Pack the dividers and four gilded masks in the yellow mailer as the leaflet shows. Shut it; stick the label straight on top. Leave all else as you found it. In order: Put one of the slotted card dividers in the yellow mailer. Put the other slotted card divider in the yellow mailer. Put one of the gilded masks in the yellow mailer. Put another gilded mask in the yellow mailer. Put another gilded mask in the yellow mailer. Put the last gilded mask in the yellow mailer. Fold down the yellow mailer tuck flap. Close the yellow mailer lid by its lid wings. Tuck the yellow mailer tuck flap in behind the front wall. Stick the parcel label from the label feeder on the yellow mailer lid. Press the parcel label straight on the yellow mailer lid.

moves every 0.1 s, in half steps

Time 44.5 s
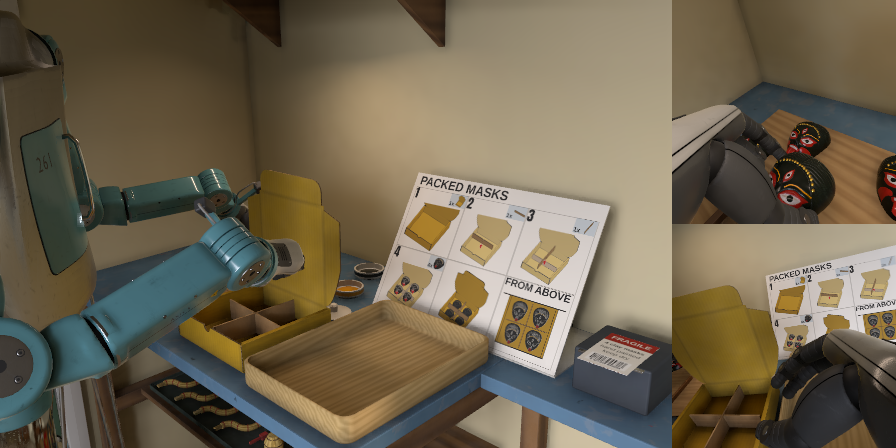C517 R466594484458558570586500551034t515522624i524571625m506571625e414581388 L447627623547587510523499403039t515490624i515417625m506456563e364585561

L451472409505512477500
L452476405503512476500e400498436
L454476403503514476500e401486438
L459478402503514478500e405474458
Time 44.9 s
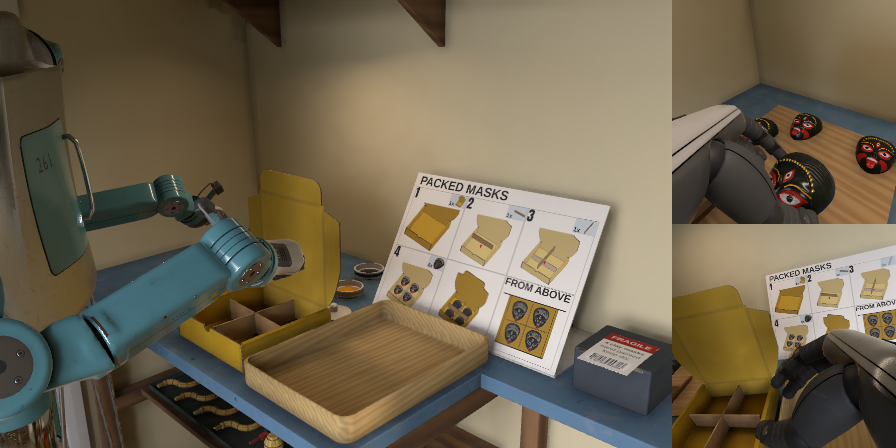C517 R466594484458558570586500551034t515522624i524571625m506571625e414581388 L437621603562578508514499401039t514490624i515417625m506455563e342585548

L466482400502512482500e416466474
L479488397503512488500e438470484
L494492394501512496500e462482485
L510498396500508502500e492498492
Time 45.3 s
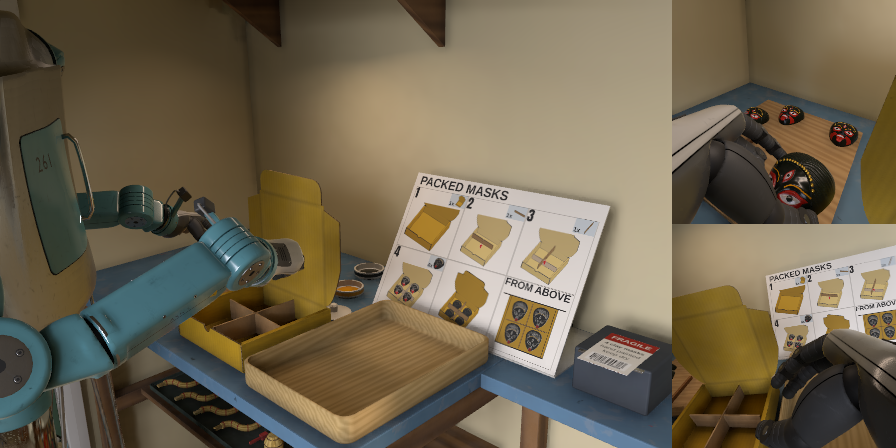C517 R466594484458558570586500551034t515522624i524571625m506571625e414581388 L433618581569572504505500400039t514490624i515417625m506455563e329579543

L528504398498504508500e524514495
L548508406497498512500e561532504
L566514419496492516500t503476496e598544510
L580516428496488518500e627546511
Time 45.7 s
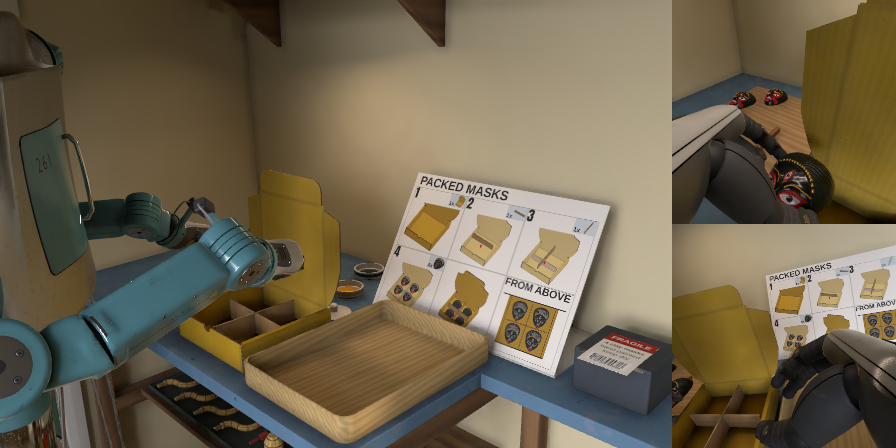C517 R466594484458558570586500551034t515522624i524571625m506571625e414581388 L442620562564577504507499400039t514490624i515417625m506455563e340585543

L587516434496486519500e645536505
L589516434495484521500e651522496
L589516436497484522500e649510475
L589516436497484520500e639498448
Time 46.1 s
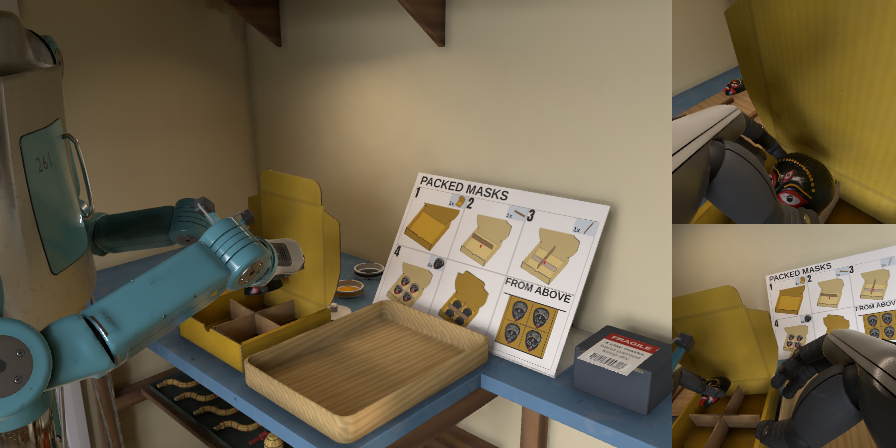C517 R466594484458558570586500551034t515522624i524571625m506571625e414581388 L460624548551586509519499402039t515490624i515417625m506455563e371591541

L589516434496486519500e631486430
L569510448496488516500
L535504473
hold
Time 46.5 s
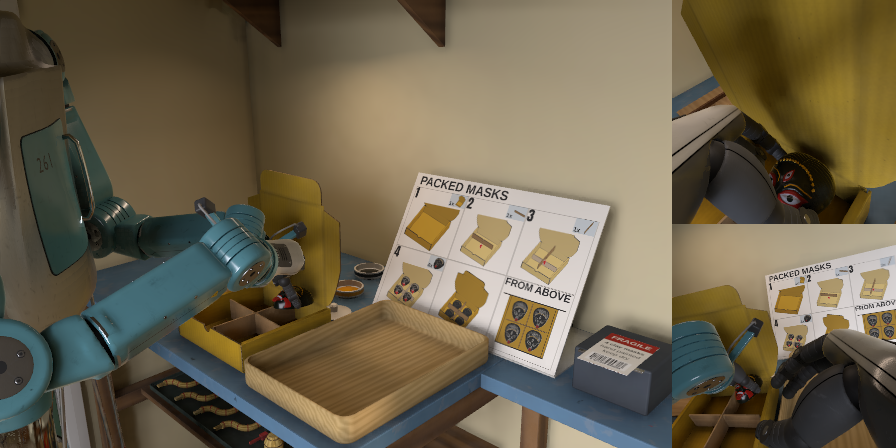C517 R466594484458558570586500551034t515522624i524571625m506571625e414581388 L473627538541591512527500404039t515490624i515417625m506455563e391588530

hold
hold
L500526500
L498552500498502500500
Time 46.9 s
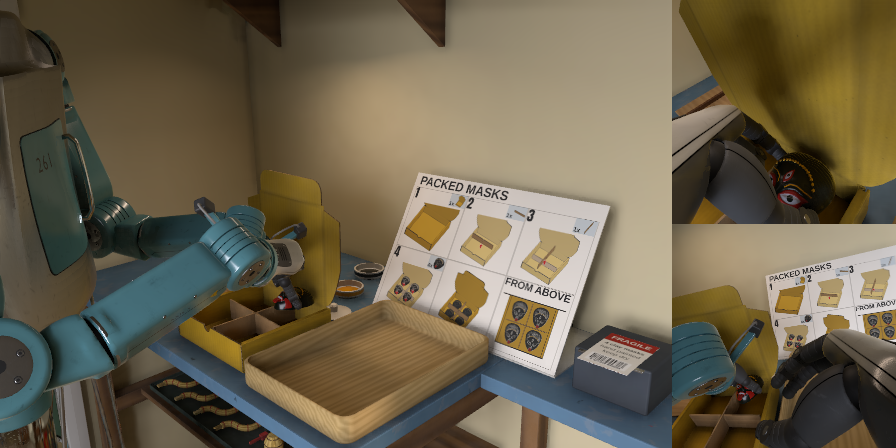C517 R466594484458558570586500551034t515522624i524571625m506571625e414581388 L473628538541591511527500404039t515490624i515417625m506455563e391588530

L496564499
L498558500
L500544500e507498504
L500528500e510498510
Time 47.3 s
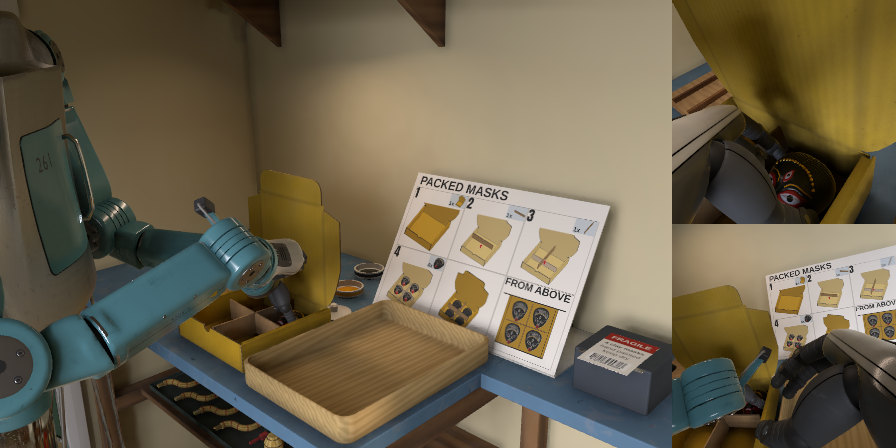C517 R466594484458558570586500551034t515522624i524571625m506571625e414581388 L473641538541591510526499404039t515490624i515417625m506455563e391588529

L500514500
hold
L498500500500500502500
hold
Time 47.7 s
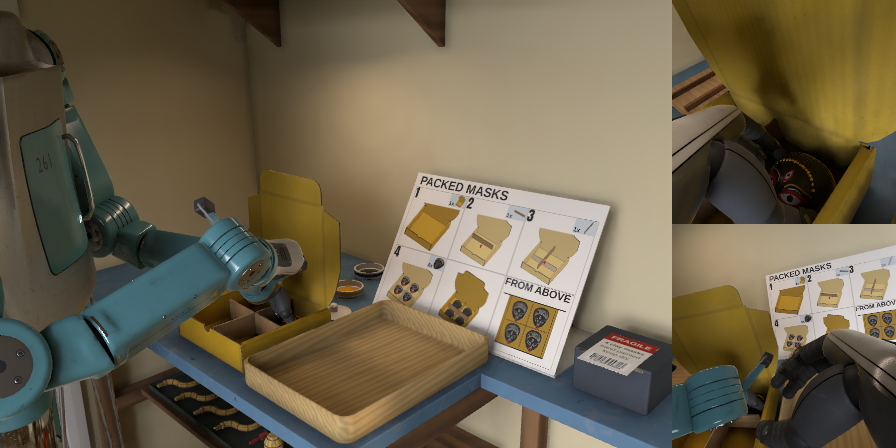C517 R466594484458558570586500551034t515522624i524571625m506571625e414581388 L473642538541591510526499404039t515490624i515417625m506455563e392587530

hold
Lt502487499i501513499
Lt499500500i500501500
L500500500498502500500t500501500i500499500
L500496500t500501500i500498500
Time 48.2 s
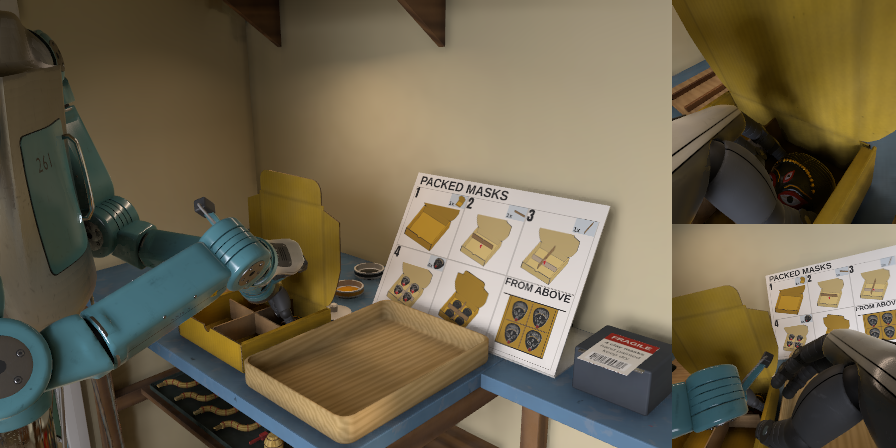C517 R466594484458558570586500551034t515522624i524571625m506571625e414581388 L473642538541591510526499403041t515492624i515415625m506455563e392587530

L498476500500500500500t500501500i500498500
L495454497t500502500i500497500
L484436488t500503500i500498500m500501504
L469428485500502498500m500501507
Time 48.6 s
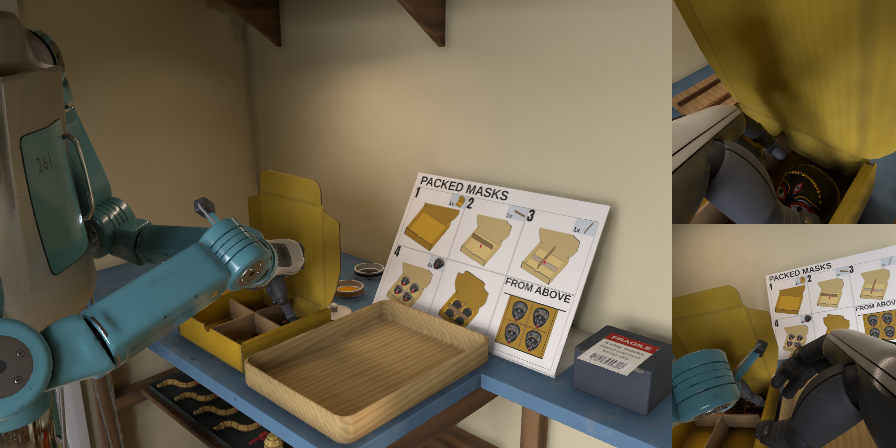C517 R466594484458558570586500551034t515522624i524571625m506571625e414581388 L471634537541591510526499403044t515494624i515413625m506456564e389588531

L447438508502506492500t500501500m500502507e439514531
L427454539503510486500m500500506e410514561
L415472565504514482500m500500504e385506582
L413482576503516478500m500499503e372492592
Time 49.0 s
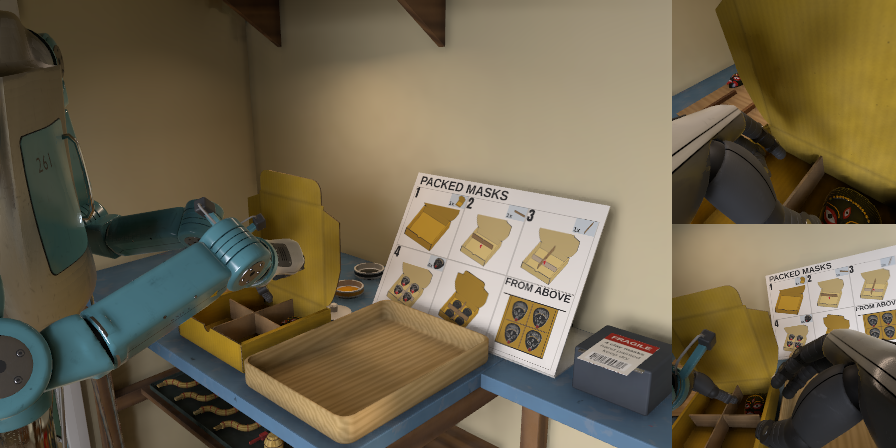C517 R466594484458558570586500551034t515522624i524571625m506571625e414581388 L458623543549587508519498402045t515495624i515412625m506457572e372590541

L414484581503518478500e368472599
L414484581505518479500m500500501e372450600
L418484582505516479500m500500501e379430599
L423488585503514480500e394416595
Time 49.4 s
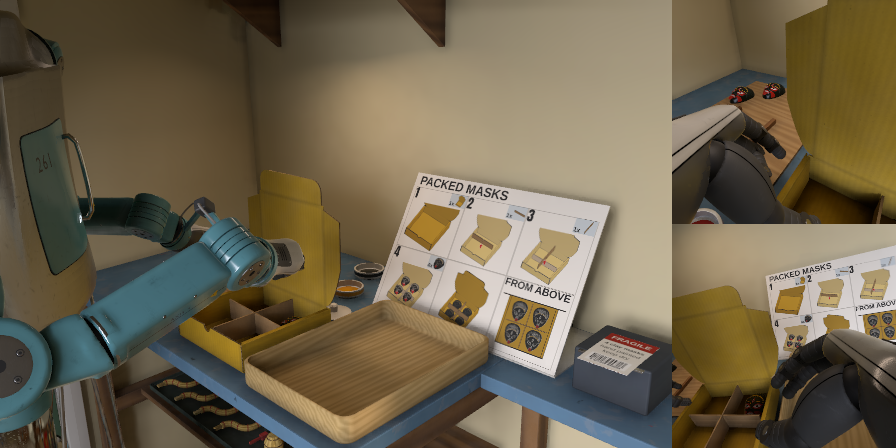C517 R466594484458558570586500551034t515522624i524571625m506571625e414581388 L440620560563578503506499400045t515495624i515412625m506457574e345581562

L446490594501508486500e425416585
L468494605502502490500e457424572
L483498611501498494500e480436561
L490502615501494496500
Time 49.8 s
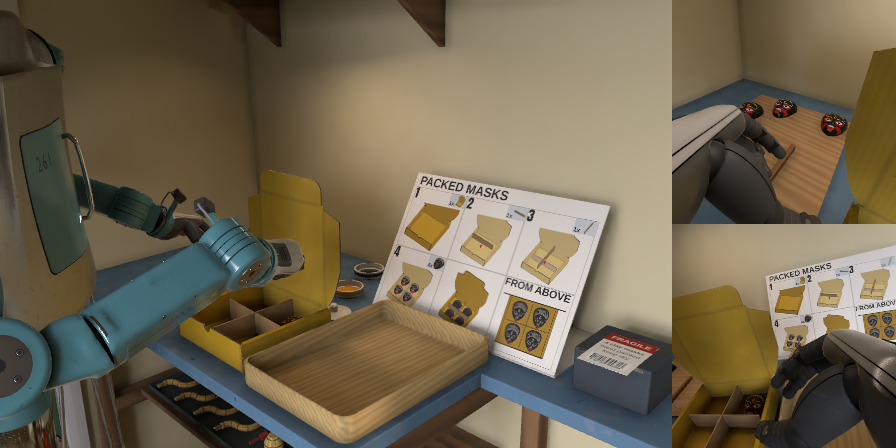C517 R466594484458558570586500551034t515522624i524571625m506571625e414581388 L432618581569572501502499400045t515495624i515412625m506456574e334565578

L492502615500492498500e486466524
L492500615e484480507
L488498614501492504500e491482510
L484496613500488510500e506470528
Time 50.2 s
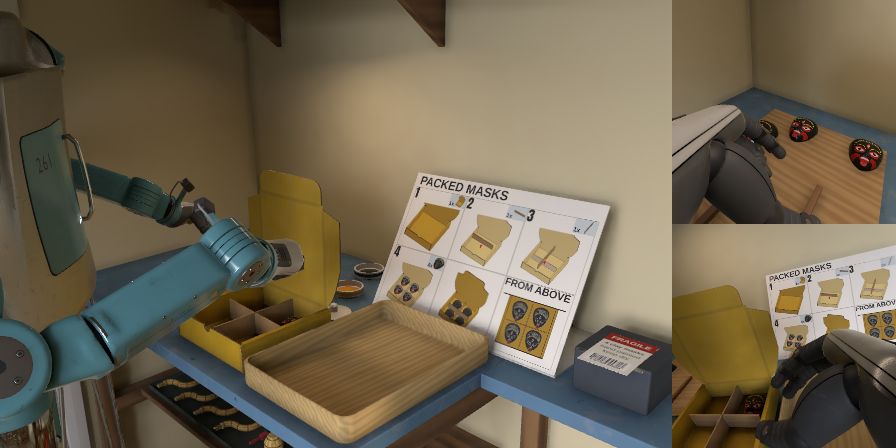C517 R466594484458558570586500551034t515522624i524571625m506571625e414581388 L430618605569572504507499400045t515495624i515412625m506456574e331558582

L482494613498486518500e522454548
L478494612497486524500e530444556
L479492610498484526500e539444554
L477490610498484528500e542446549
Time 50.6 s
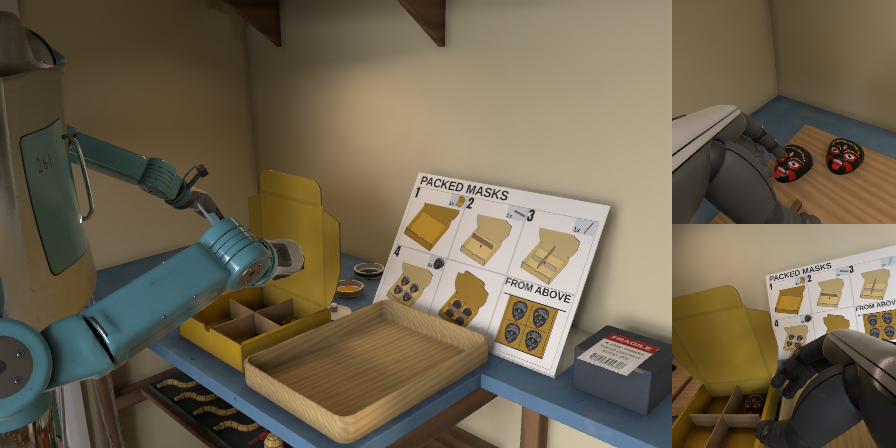C517 R466594484458558570586500551034t515522624i524571625m506571625e414581388 L425617629557582509517498401045t515495624i515412625m506456574e337548593

L476492612496484528500e549446546
L478494604496486528500
L489492567498490518500
hold
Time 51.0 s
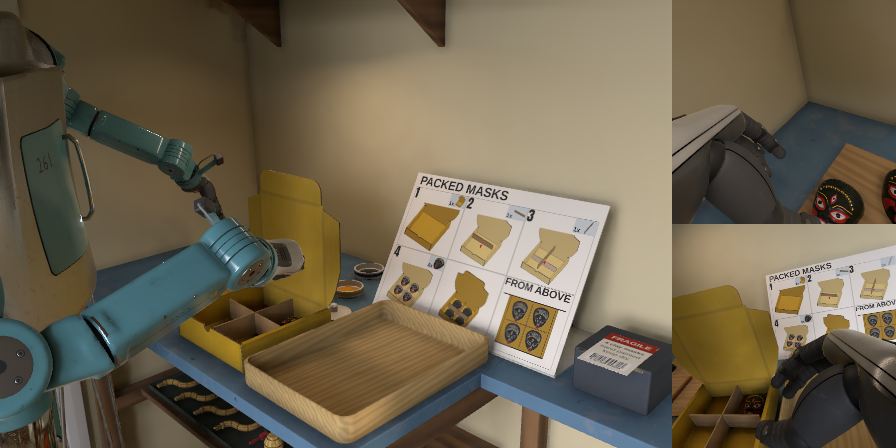C517 R466594484458558570586500551034t515522624i524571625m506571625e414581388 L421616649541591511526499404045t515495624i515412625m506456574e346539600

hold
hold
hold
L510526502t500505500i500494500
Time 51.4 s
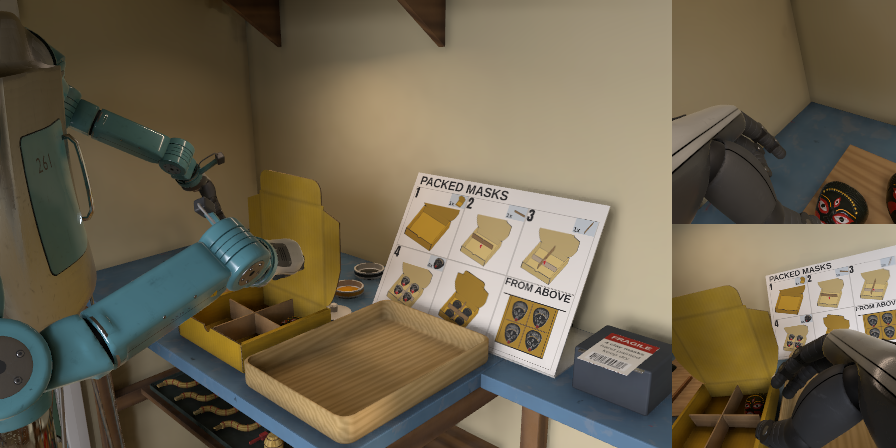C517 R466594484458558570586500551034t515522624i524571625m506571625e414581388 L421616649540591511527500404045t515495624i515412625m506456574e346539601

L519550506t500506500i500493500
L527560508
L527560506
L528560504500498498500
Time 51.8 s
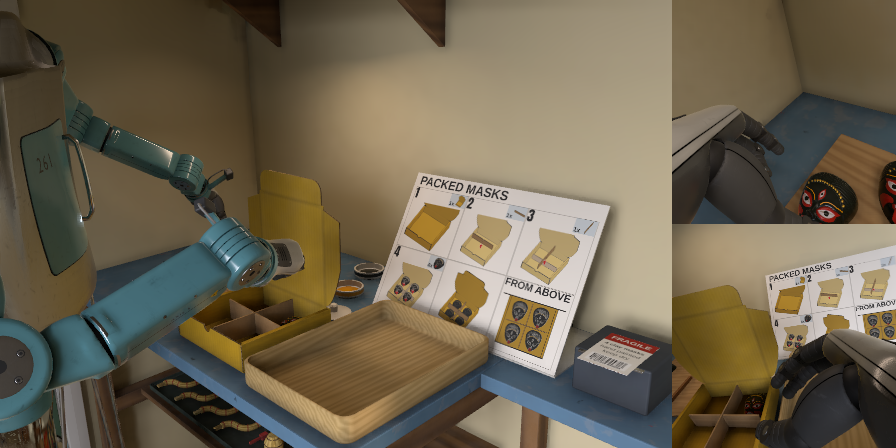C517 R466594484458558570586500551034t515522624i524571625m506571625e414581388 L425627651540591511527500404054t515500624i515406625m506456574e353549598

L526558504
L522548503
L518538504502500500500
L516532504
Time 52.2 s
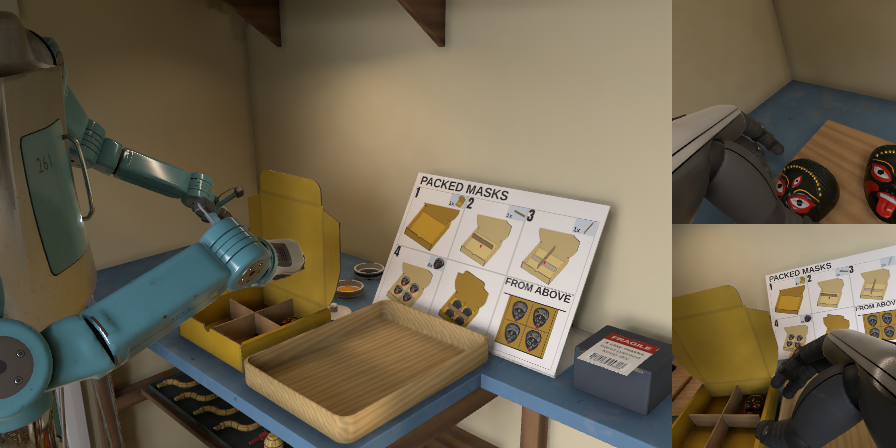C517 R466594484458558570586500551034t515522624i524571625m506571625e414581388 L430638652541591512528500404054t515500624i515406625m506456574e361560593

L514530503
L508518502
hold
hold
L500500500
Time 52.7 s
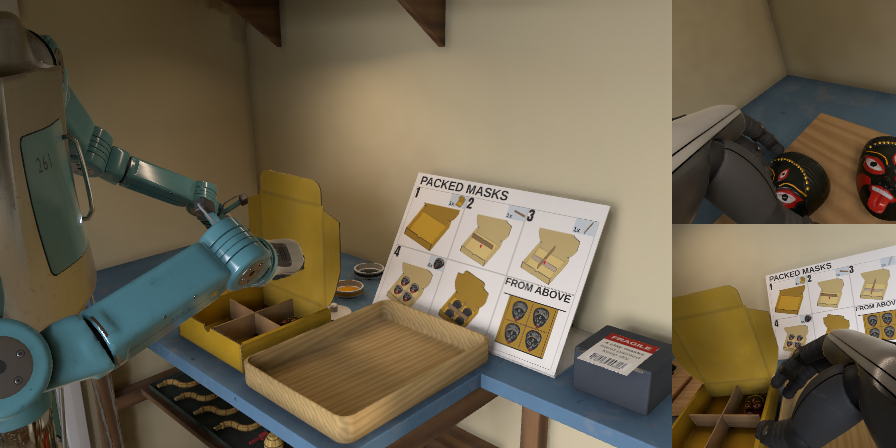C517 R466594484458558570586500551034t515522624i524571625m506571625e414581388 L432642652541591512528500404054t515500624i515406625m506456574e364563591

hold
Lt500494500i500505500
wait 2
Lt500495500i500505500
Lt500495500
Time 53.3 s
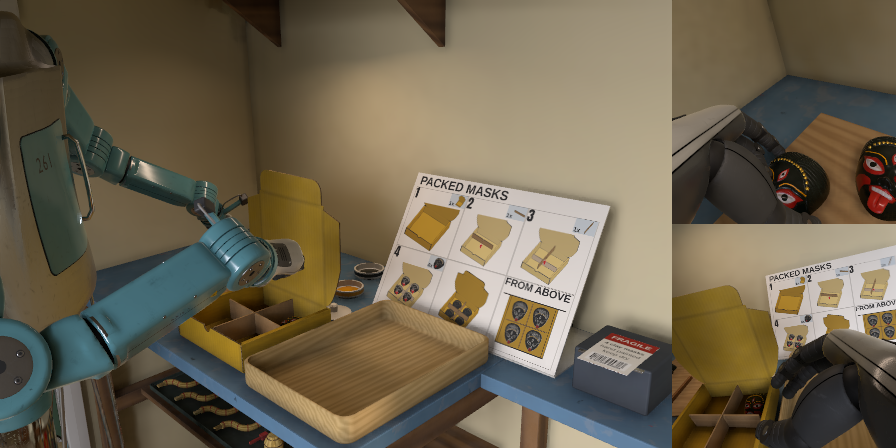C517 R466594484458558570586500551034t515522624i524571625m506571625e414581388 L432642652541591512528500404046t515495624i515411625m506456574e364563591

Lt500495500i501500500
Lt500495500i500498500
Lt500495500
Li500506500
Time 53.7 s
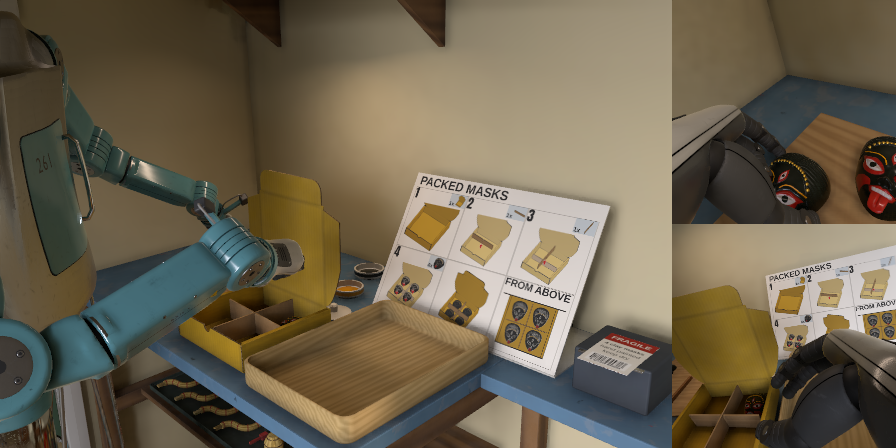C517 R466594484458558570586500551034t515522624i524571625m506571625e414581388 L432642652541591512528500404042t516490624i515411625m506456574e364563591

Lt500488500i501516500m500500497
Lt501479498i502524498
Lt501476497i502524498m500500497
Lt501475496i502524497m500500497
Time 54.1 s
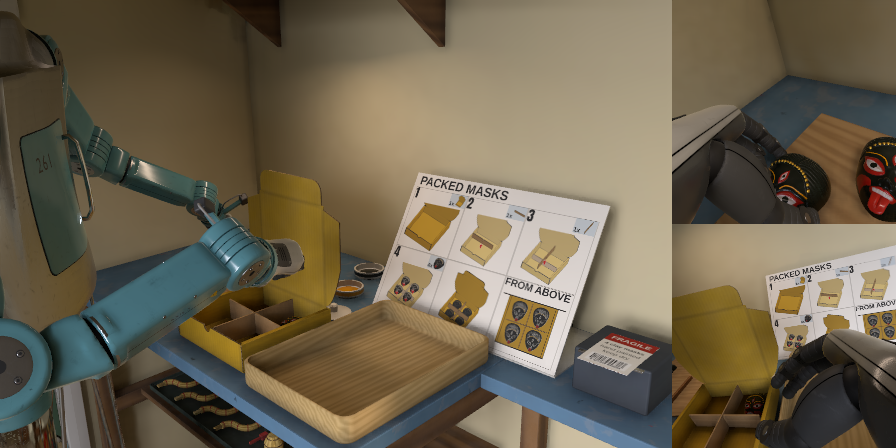C517 R466594484458558570586500551034t515522624i524571625m506571625e414581388 L432642652541591512528500404038t516489625i515415626m506456571e364563591

Lm500500497
Lm500500497
Lm500500497
L500502500
L500498500m500500497
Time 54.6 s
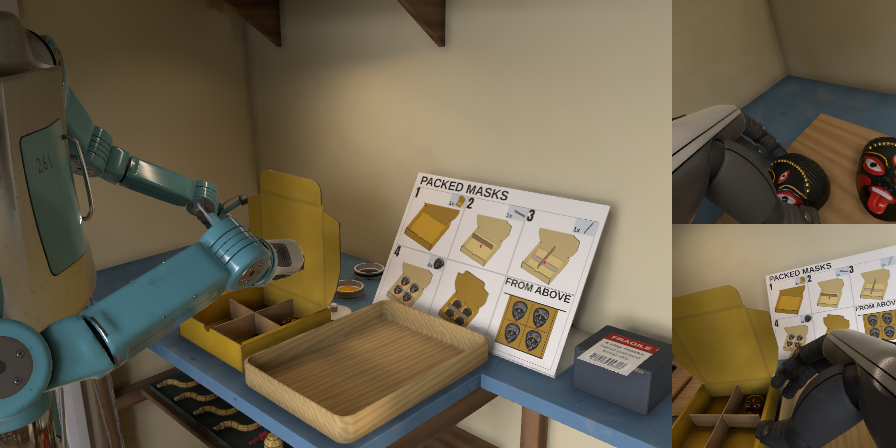C517 R466594484458558570586500551034t515522624i524571625m506571625e414581388 L432641652541591512528500404037t516488625i516415626m506456567e364563591

L500478502
L498454498m500500497e476466523
L500434475501504494500e454450529
L498432446501508488500
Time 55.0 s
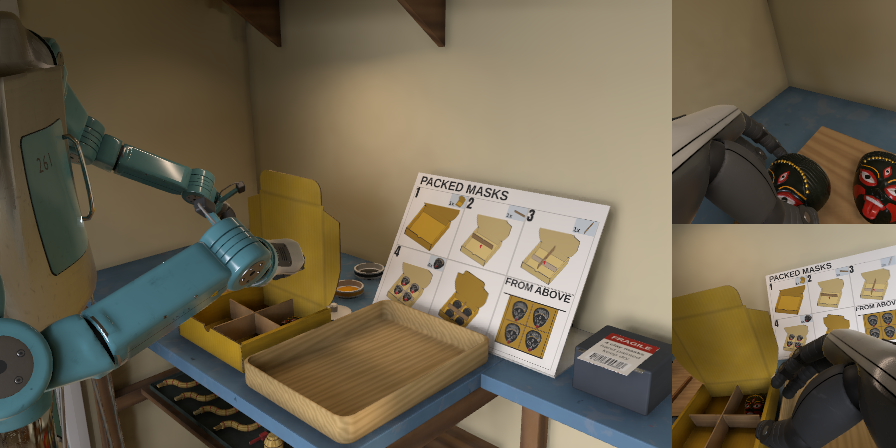C517 R466594484458558570586500551034t515522624i524571625m506571625e414581388 L432632649543589512526500403037t515488625i516415626m506456564e359557594

L496444417502510482500m500499499
L497462397503512478500
L497472388503514476500e435498481
L495474386504516474500e439508472
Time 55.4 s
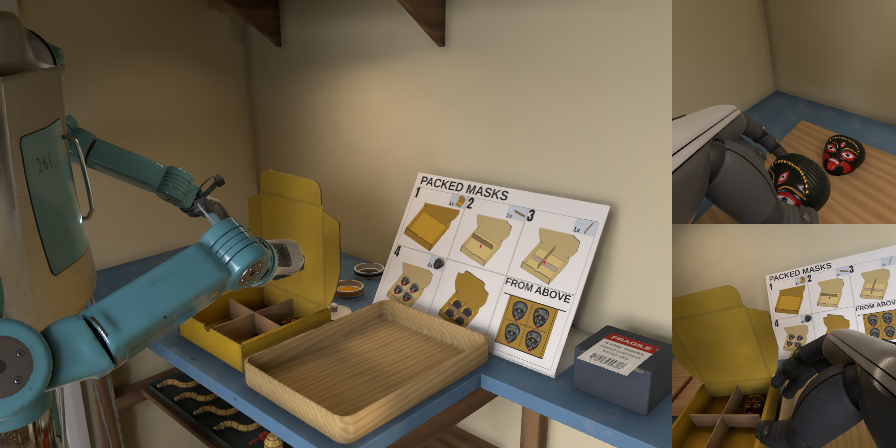C517 R466594484458558570586500551034t515522624i524571625m506571625e414581388 L432623627557581509517499401038t515488625i516415626m506455563e345553594

L495476386503514476500
L497478387503514478500e440542439
L499482387502512482500
L501488387503510488500
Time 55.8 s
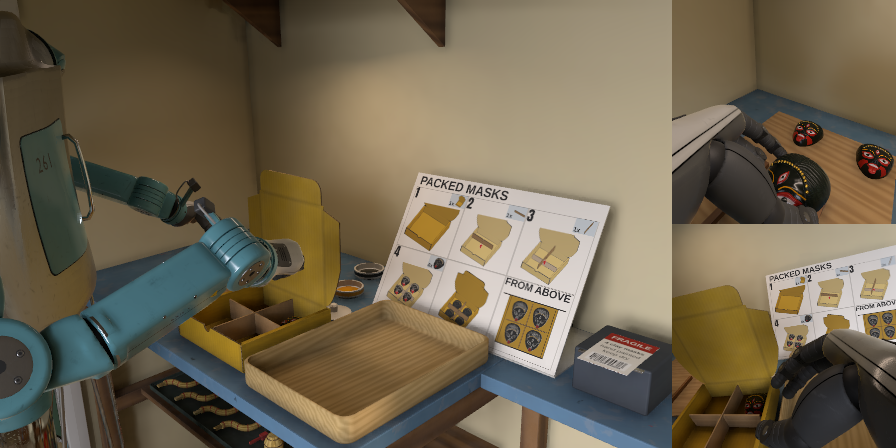C517 R466594484458558570586500551034t515522624i524571625m506571625e414581388 L432619603569573506508500400038t515488625i516415626m506455563e333560583

L504494386501508496500e486536454
L506498386500508500500e497536458
L508500385500506502500e504542456
L512502386499504504500e514550448
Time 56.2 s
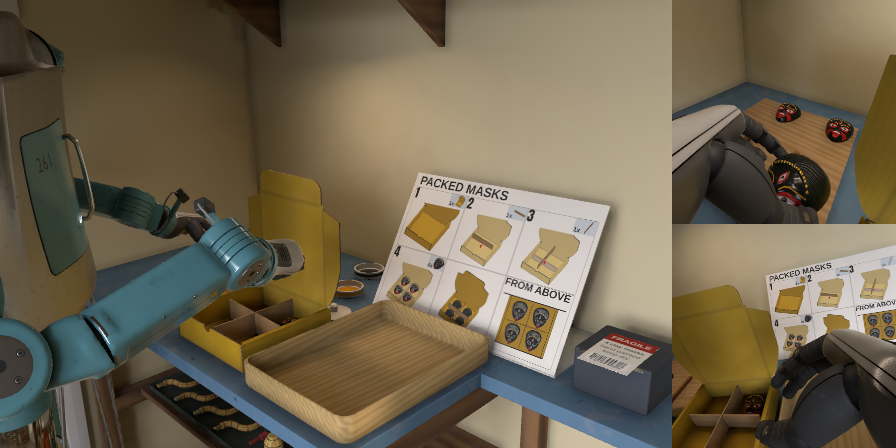C517 R466594484458558570586500551034t515522624i524571625m506571625e414581388 L433618579569573503504500400038t515488625i516415626m506455563e332568572

L532508397497498512500t503476496
L553516412496490519500
L571522434496482528500
L579526452495476530500e634564424
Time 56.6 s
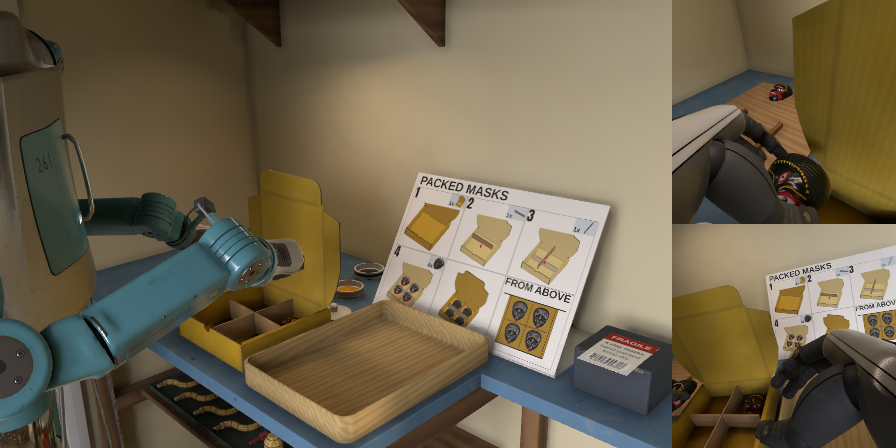C517 R466594484458558570586500551034t515522624i524571625m506571625e414581388 L444622563556582507513500401038t516488625i516415626m506455563e347584557

L583526462495476532500e643544430
L578524465495478530500e638524445
L549514476496486518500e589508471
L518504492499494506500
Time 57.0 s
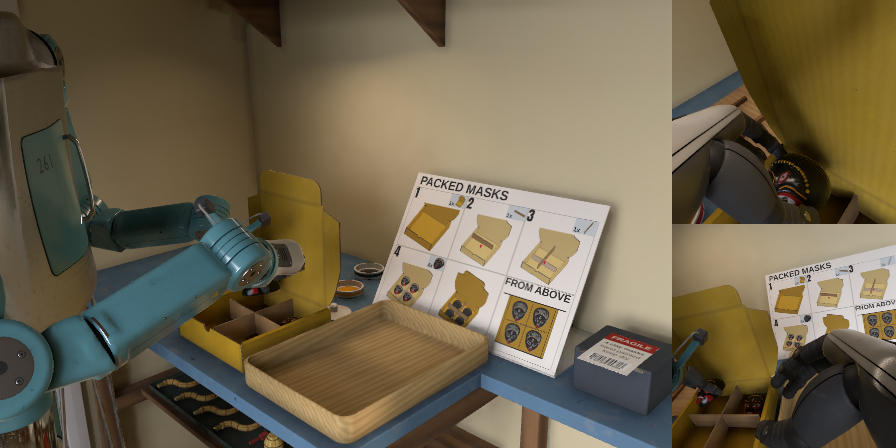C517 R466594484458558570586500551034t515522624i524571625m506571625e414581388 L457627557541591511527500404038t516488625i516415626m506455563e373590546

hold
hold
hold
L500526500
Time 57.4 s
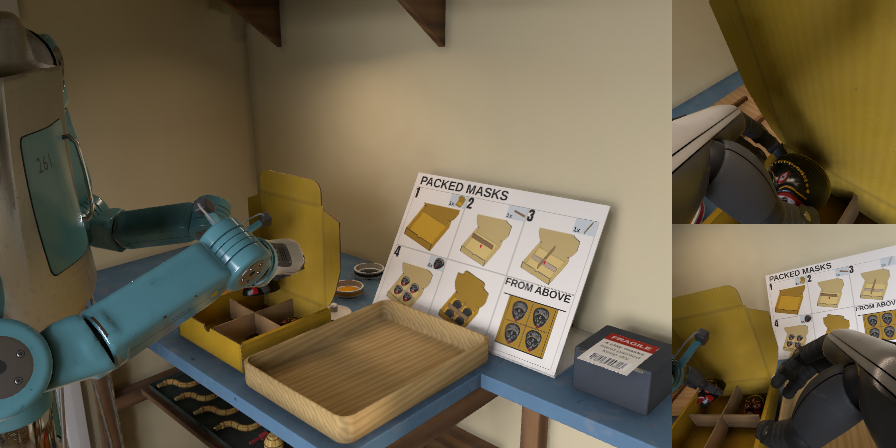C517 R466594484458558570586500551034t515522624i524571625m506571625e414581388 L457627557541591511527500404038t516488625i516415626m506455563e374590546

L498552500
L498564500
L498558500e505498507
L498544500e509496516
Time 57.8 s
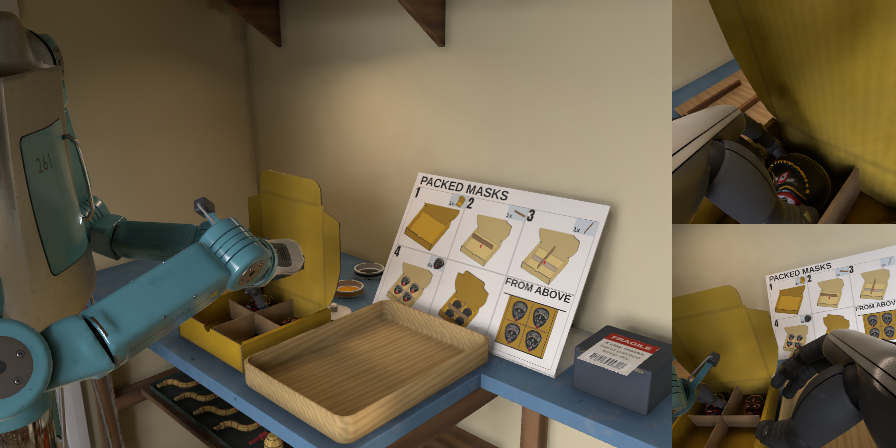C517 R466594484458558570586500551034t515522624i524571625m506571625e414581388 L456640557541591512527500404038t516488625i516415626m506455563e373590545

L500528502e509496516
L500514500
hold
hold
hold
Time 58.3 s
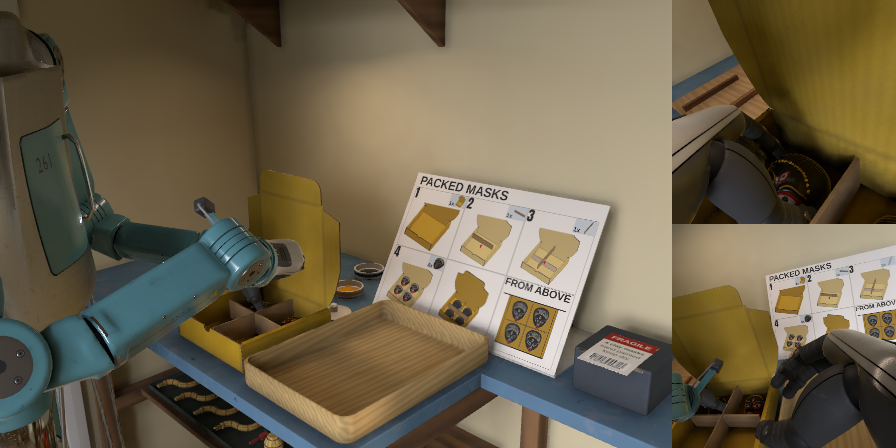C517 R466594484458558570586500551034t515522624i524571625m506571625e414581388 L456643557541591511527500404038t516488625i516415626m506455563e374589547

L498500500t502481497i501520498
L498502500t501493500i500507500
Lt500501500i500499500
L498498500i500499500
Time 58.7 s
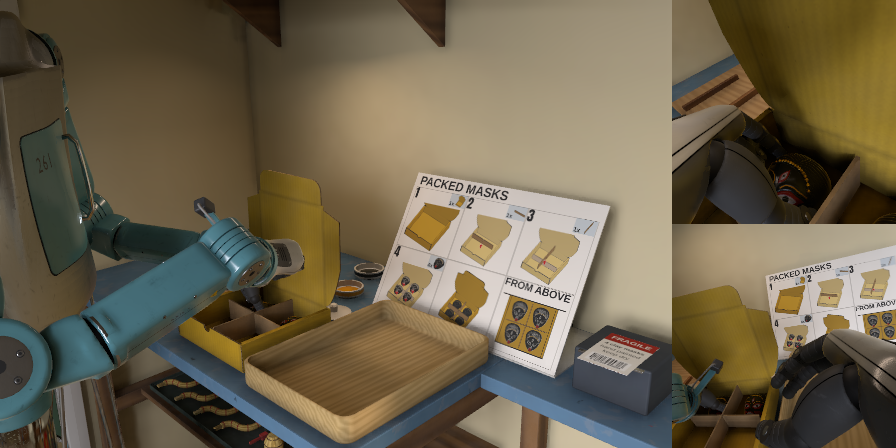C517 R466594484458558570586500551034t515522624i524571625m506571625e414581388 L456643557541591511526500404040t516490625i516413626m506455563e374589547

L498478500t500501500i500498500
L494456499t500502500i500498500
L484438488t500504500m500500502
L472430481500502498500t499504500i499500500m500501506
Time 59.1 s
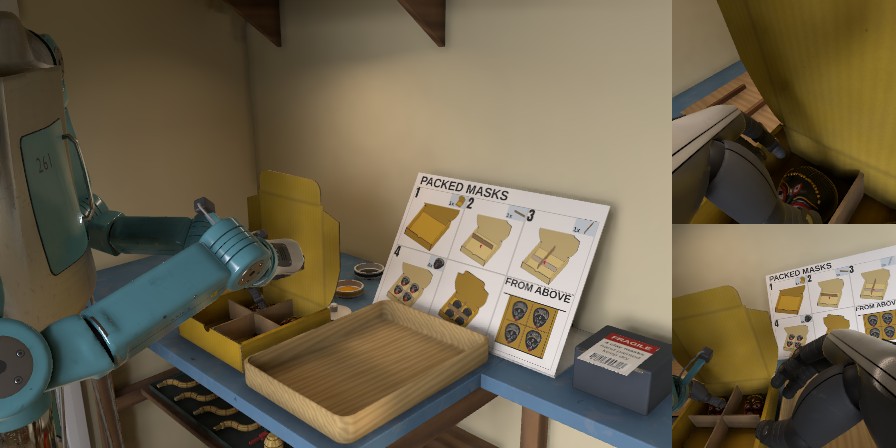C517 R466594484458558570586500551034t515522624i524571625m506571625e414581388 L454633555541590511526500404044t516492625i516411626m506455564e372589548

L454434494502508490500i500501500e448494529
L441446515502516482500m500500506e418482555
L435462534503520476500m500500506e395466572
L436474545504522472500e387448581
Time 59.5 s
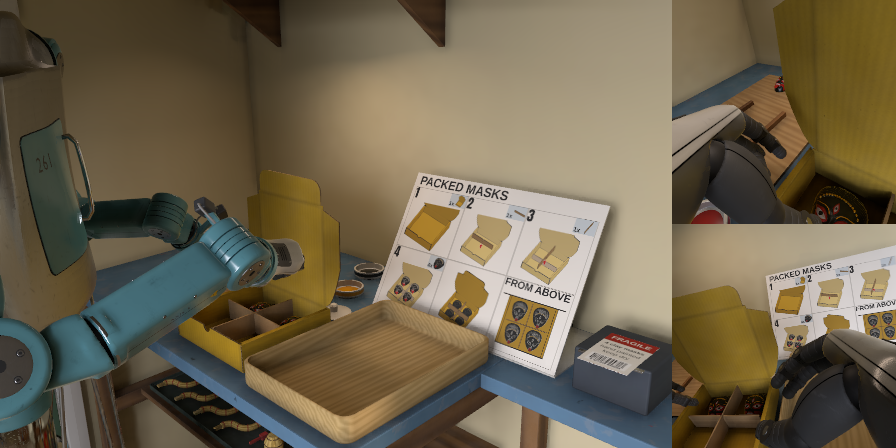C517 R466594484458558570586500551034t515522624i524571625m506571625e414581388 L442622559554584508515499401045t516494625i516412626m506456572e357586557

L440478556505524470500m500500503e392428588
L448480566504522472500e406414589
L472486584503512480500m500500501e445422580
L498494600501502488500e481440563
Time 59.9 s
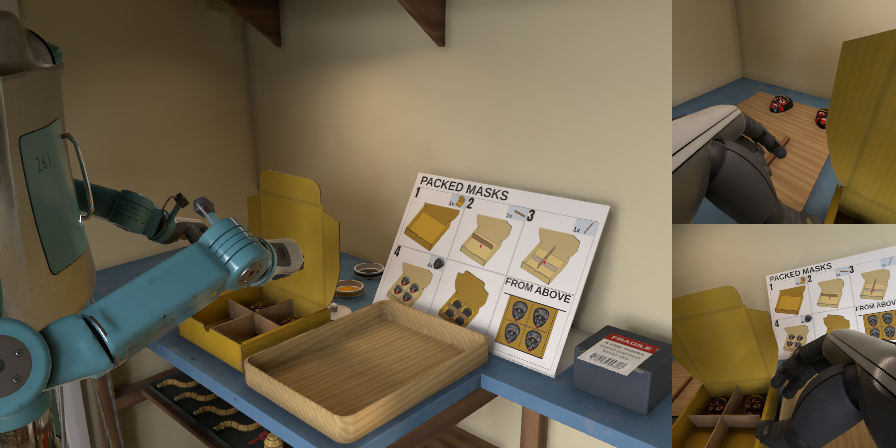C517 R466594484458558570586500551034t515522624i524571625m506571625e414581388 L434618574568573502503500400045t516494625i516412626m506456574e338570575

L514500608499496494500e502456552
L520500609501492496500e512466544
R500500500 L529498607500490502500e528474539
L537496605500490508500e543480537
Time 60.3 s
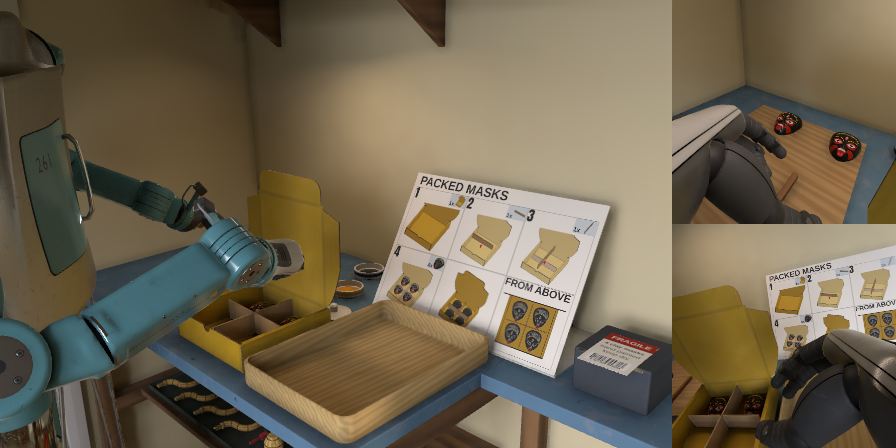C517 R466594484458558570586500551034t515522624i524571625m506571625e414581388 L439618597569572505508499400045t516494625i516412626m506456574e341562585

L549492599498488516500e562488535
L558492595497484524500e579498531
L565490593496484528500e591502523
L565490593495484530500e600506513
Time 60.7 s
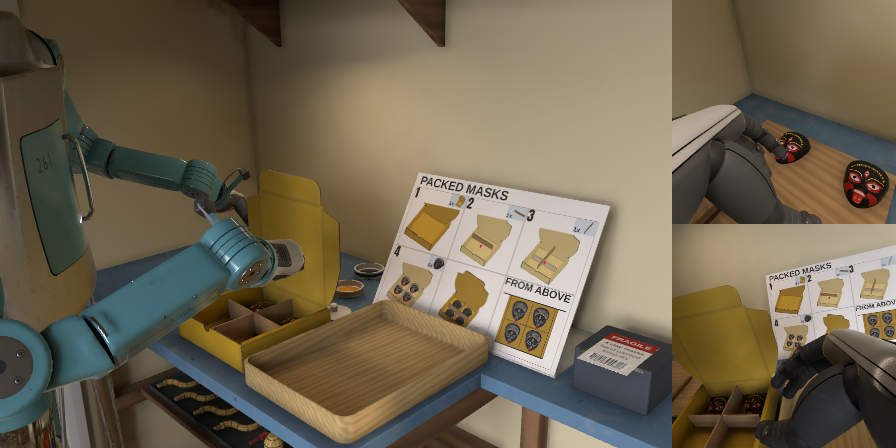C517 R466594484458558570586500551034t515522624i524571625m506571625e414581388 L451617617555583510518499402045t516494625i516412626m506456574e356561591

L565490593496484528500e606508504
L561492584496484526500e606506496
L539494552498490518500
L514496520
